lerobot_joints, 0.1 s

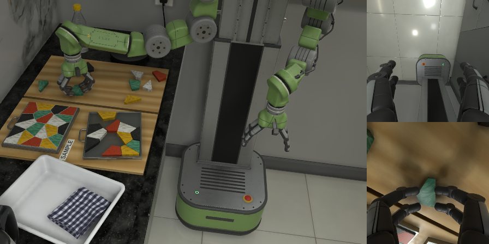R joints 73 0 58 47 132 131 -67, 213 -646 20, 0 0 -100, -58 82 0, 26, tips 19 -22 130, 18 20 130, -18 20 130, -18 -22 131. L joints -22 -36 70 77 123 144 -125, 381 76 26, 0 0 -100, 0 -100 0, 126, tips 18 74 147, 18 -74 147, -18 -74 147, -18 74 147. Torso joints 712. Base. Camera 1406 -172 978, -75 -3 -66, -10 99 7
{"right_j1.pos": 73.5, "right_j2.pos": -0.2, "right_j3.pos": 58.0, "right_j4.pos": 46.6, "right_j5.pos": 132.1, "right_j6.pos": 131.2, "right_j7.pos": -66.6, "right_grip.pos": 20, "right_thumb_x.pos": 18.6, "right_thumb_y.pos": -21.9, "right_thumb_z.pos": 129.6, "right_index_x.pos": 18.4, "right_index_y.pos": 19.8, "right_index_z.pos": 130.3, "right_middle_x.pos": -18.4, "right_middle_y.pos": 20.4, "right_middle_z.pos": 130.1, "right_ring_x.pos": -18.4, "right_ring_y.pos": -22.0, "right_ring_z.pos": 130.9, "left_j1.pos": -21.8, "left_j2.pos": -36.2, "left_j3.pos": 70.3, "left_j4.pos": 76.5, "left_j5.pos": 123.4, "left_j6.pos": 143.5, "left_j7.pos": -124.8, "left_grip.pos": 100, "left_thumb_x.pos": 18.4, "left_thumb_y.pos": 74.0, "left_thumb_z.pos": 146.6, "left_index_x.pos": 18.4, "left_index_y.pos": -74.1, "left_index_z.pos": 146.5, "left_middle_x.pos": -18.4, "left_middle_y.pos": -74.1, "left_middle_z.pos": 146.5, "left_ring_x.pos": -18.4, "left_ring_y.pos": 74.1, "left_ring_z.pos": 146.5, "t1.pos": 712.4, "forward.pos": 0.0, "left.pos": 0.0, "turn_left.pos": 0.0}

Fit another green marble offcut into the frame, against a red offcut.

{"right_j1.pos": 73.5, "right_j2.pos": -0.3, "right_j3.pos": 58.6, "right_j4.pos": 46.5, "right_j5.pos": 131.6, "right_j6.pos": 131.8, "right_j7.pos": -67.1, "right_grip.pos": 8, "right_thumb_x.pos": 18.6, "right_thumb_y.pos": -20.0, "right_thumb_z.pos": 128.5, "right_index_x.pos": 18.4, "right_index_y.pos": 15.2, "right_index_z.pos": 128.2, "right_middle_x.pos": -18.4, "right_middle_y.pos": 15.7, "right_middle_z.pos": 128.0, "right_ring_x.pos": -18.4, "right_ring_y.pos": -15.7, "right_ring_z.pos": 128.0, "left_j1.pos": -21.8, "left_j2.pos": -36.3, "left_j3.pos": 70.4, "left_j4.pos": 76.5, "left_j5.pos": 123.4, "left_j6.pos": 143.5, "left_j7.pos": -124.8, "left_grip.pos": 100, "left_thumb_x.pos": 18.4, "left_thumb_y.pos": 74.0, "left_thumb_z.pos": 146.6, "left_index_x.pos": 18.4, "left_index_y.pos": -74.1, "left_index_z.pos": 146.5, "left_middle_x.pos": -18.4, "left_middle_y.pos": -74.1, "left_middle_z.pos": 146.5, "left_ring_x.pos": -18.4, "left_ring_y.pos": 74.1, "left_ring_z.pos": 146.5, "t1.pos": 712.4, "forward.pos": 0.0, "left.pos": -0.2, "turn_left.pos": 0.0}
